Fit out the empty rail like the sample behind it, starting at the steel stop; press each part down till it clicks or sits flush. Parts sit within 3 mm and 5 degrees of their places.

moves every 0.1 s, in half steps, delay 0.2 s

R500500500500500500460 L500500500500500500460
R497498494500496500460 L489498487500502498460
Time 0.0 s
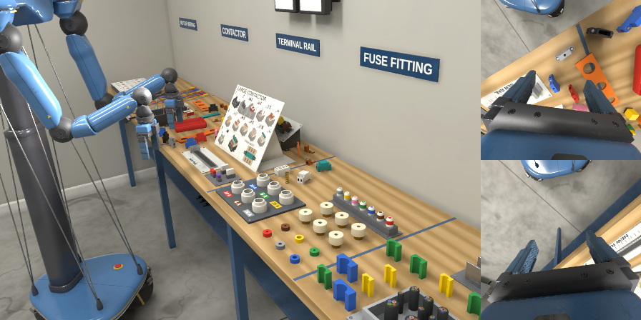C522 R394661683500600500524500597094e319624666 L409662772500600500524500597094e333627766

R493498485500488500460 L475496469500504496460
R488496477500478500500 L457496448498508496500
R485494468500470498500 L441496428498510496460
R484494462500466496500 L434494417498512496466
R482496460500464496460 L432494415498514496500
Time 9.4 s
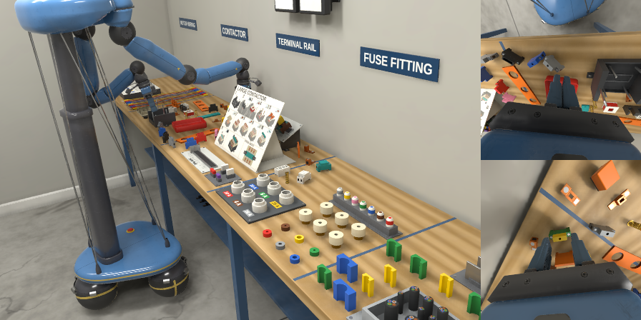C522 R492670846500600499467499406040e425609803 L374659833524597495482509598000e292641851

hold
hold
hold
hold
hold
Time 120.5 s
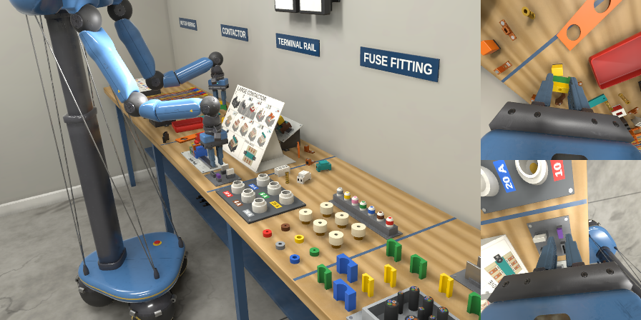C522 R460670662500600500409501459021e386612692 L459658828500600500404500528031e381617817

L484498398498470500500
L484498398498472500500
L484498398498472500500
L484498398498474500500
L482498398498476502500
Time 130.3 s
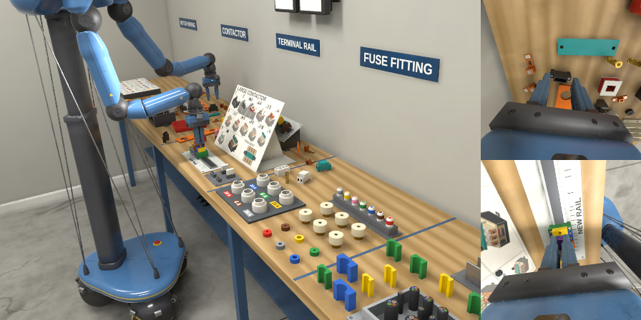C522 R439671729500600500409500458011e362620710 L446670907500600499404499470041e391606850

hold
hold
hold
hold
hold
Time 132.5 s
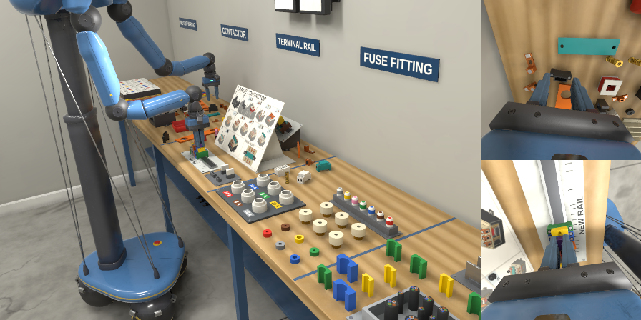C522 R439674730501600500409500458011e362620710 L446670907500600500404500470041e391606849

hold
hold
hold
hold
hold
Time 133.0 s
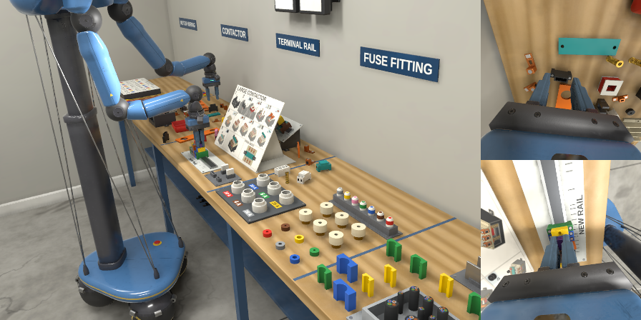C522 R439674730500600499409500458011e362620710 L446670907500600500404500470041e391606850

R500500500500500500510 L498514502
L498528502
L496534502500498500500
L498534502
L498530500
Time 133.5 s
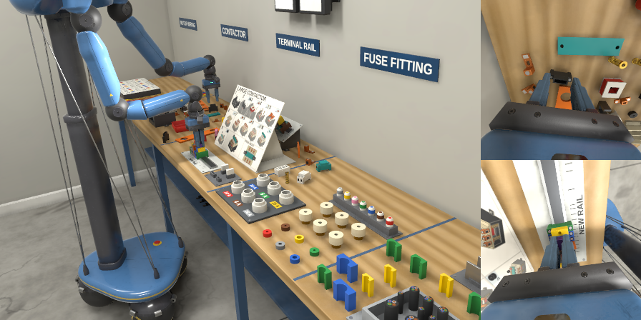C522 R439675730500600499409500458021e362620710 L445676907500600500405499470041e391606850

R500496498 L498524500
R501478492 L500514500
R504462482500500500517 L500502500502500498460
R511466451
R520478418 L500500498500500500500
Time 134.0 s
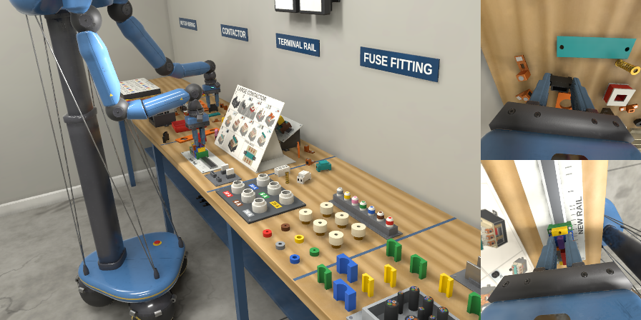C522 R439670728500600499409500458035e362620710 L445681907500600500405500470041e391606850

R524490400
R524498396500502500500
R524502396
R524504396500500500500
R524502398
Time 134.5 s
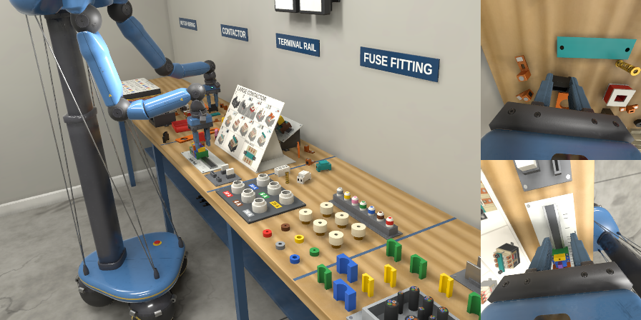C522 R446667702500600500409500458038e366619706 L445681907500600500405500469032e391606850

R522502398 L498496502
R522504398 L498476500
R524504402 L500452498
R520502420500502500500 L501426494
R512500443 L500410484
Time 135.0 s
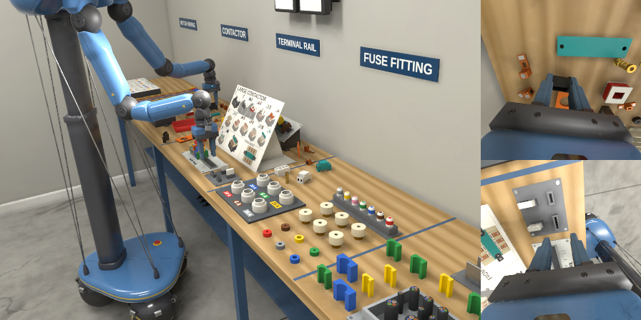C522 R453668672500600501409500458038e377616698 L445673907500600500405500469032e390607849

R505498470 L499428450
R501500492 L498456417
L498480399498498502500
L499494391498496500500
L499500389
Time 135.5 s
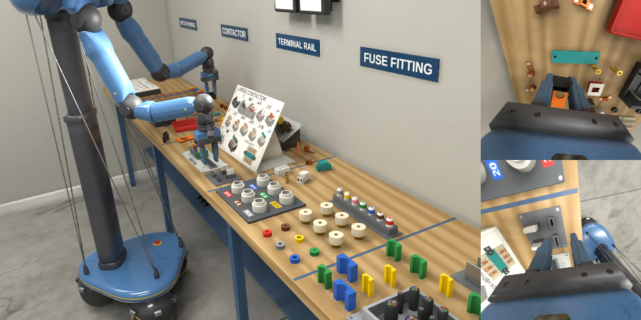C522 R454668666500600501409500459038e380615695 L445659891500600500405500469032e385612839

L499500391
R500498500 L499500391498498502500
L499498391
L497498391500498500500
L497500391
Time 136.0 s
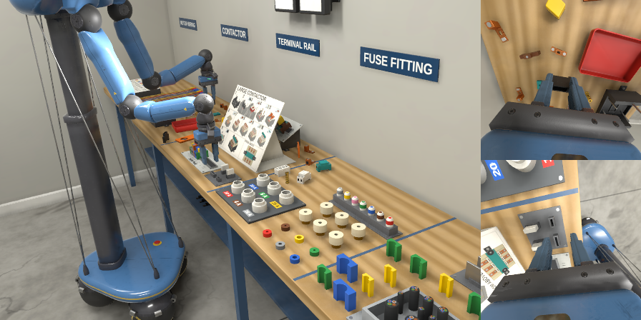C522 R454668666500600501409500459038e380615695 L445659857500600500406500467032e376618824

L498500393498498500500
L498498393
L499498391498498500500
L501500392498496500500
L499500391
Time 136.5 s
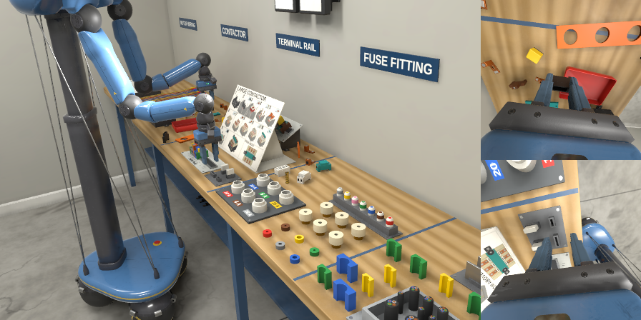C522 R454668666500600501409500459038e380615695 L445658830500600501406500465032e368620816

L499498391498498500500
L499498391
L501500392498498500500
L501500392
L501498392498498500500
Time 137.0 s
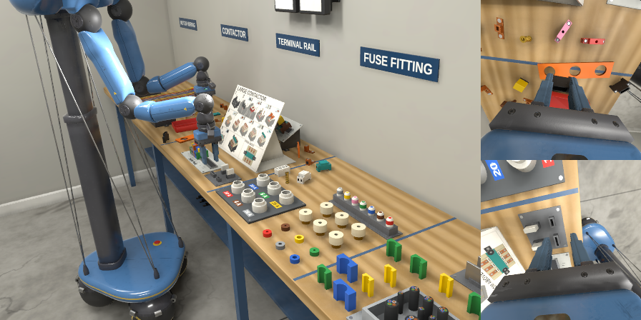C522 R454668666500600501409500459038e380615695 L444658798500600500407500463032e368620812

L501498392
L501498392498498500500
L499498389
L499498389500498500500
L501498392500496502500
